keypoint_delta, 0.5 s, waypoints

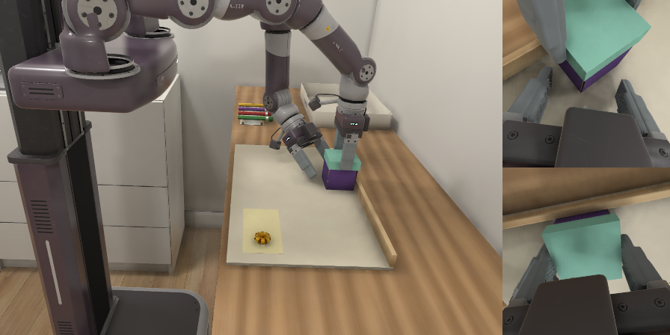R 250 434 943, -2 100 -1, 0 -1 -100, 77. L 209 480 976, 55 64 -54, -71 1 -70, 80. Base. Camera 517, 2 45 89, 100 -4 0

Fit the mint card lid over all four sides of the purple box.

R496510502500500496500500504 L450459559491502491509502513 B500500500
